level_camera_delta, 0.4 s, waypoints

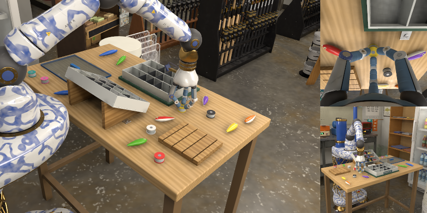R 125 617 1006, 0 100 1, 96 0 28, 18, tips 0 -17 145, 15 8 146, -15 8 146. Base. Camera 647, 3 53 85, 100 -6 0

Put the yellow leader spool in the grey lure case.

R496461516500495500485t500506497i490495495m510495495 B500500500
